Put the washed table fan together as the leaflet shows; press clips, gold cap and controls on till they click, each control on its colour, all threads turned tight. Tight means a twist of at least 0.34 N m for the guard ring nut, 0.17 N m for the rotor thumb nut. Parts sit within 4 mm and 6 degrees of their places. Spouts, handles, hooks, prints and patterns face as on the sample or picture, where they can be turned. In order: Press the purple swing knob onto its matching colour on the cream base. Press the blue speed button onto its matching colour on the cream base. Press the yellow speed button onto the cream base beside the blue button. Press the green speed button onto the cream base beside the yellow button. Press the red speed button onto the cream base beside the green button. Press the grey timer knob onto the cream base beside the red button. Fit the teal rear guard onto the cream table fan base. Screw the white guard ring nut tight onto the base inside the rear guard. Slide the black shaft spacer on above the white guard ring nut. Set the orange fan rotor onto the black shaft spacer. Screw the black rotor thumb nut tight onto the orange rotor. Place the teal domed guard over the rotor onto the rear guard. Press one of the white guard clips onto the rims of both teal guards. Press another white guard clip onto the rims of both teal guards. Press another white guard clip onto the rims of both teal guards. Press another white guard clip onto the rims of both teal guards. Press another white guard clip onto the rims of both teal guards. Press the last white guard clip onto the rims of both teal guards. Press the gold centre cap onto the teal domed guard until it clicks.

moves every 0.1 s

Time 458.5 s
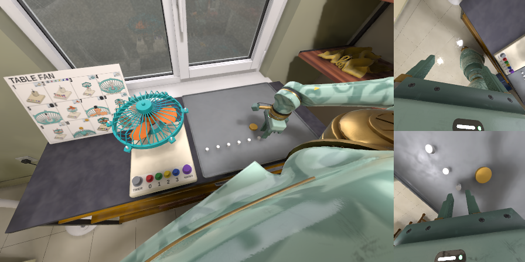C555 R577625335500600500514500599029e625534293 L382544222500600500564500577110e404491153 E466555

R499508500
R498514500
R498517499
R499517499
R500515499
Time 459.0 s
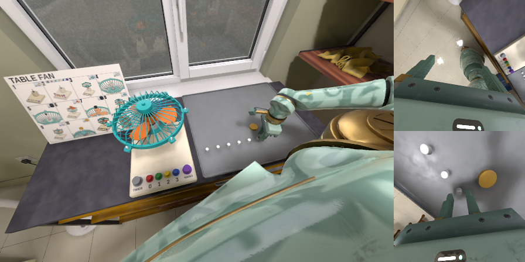C555 R576632335500600500514500599029e623536298 L382544222500600500564500577110e404491153 E466555

R500511499
R500506500
R500502500
hold
hold
hold
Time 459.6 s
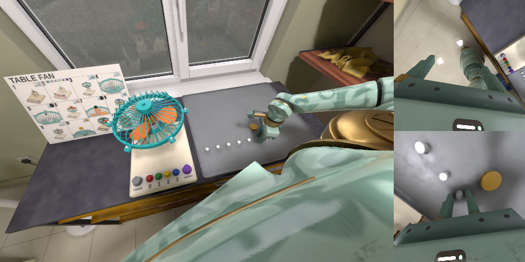C555 R576635335500600500514500599029e622536300 L382544222500600500564500577110e404491153 E466555

R500500500500500500471
hold
hold
hold
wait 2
R498492500
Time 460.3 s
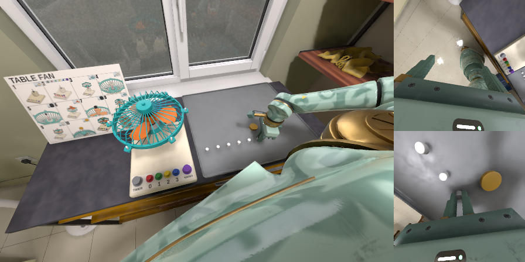C555 R576635335500600500514500599013e622536300 L382544222500600500564500577110e404491153 E466555

R494484500500499500500
R485474501500498500500
R474467501500497500500
R463466501500496500500
R456468501499495500500
